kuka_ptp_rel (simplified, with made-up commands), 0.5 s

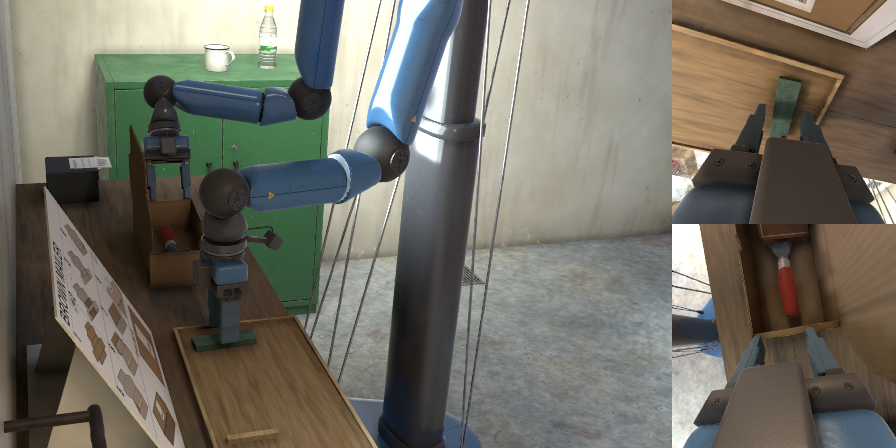R joints 19 -3 101 31 -101 -95, 414 -215 73, 8 50 -86, 99 -17 0, 60. L joints 12 11 83 -2 -94 -17, 493 311 40, 0 3 -100, -8 -100 -3, 50. Torso joints 783. Base. Camera 943 1462 708, -45 -81 -37, -88 46 6

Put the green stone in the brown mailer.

R: PTP_REL {A1 -0.05, A2 0.07, A3 -0.10, A4 -0.01, A5 0.02, A6 0.04}
R: GRIP(60.0)
L: PTP_REL {A1 -0.06, A2 0.24, A3 -3.17, A4 -0.03, A5 2.85, A6 0.14}
L: GRIP(0.0)
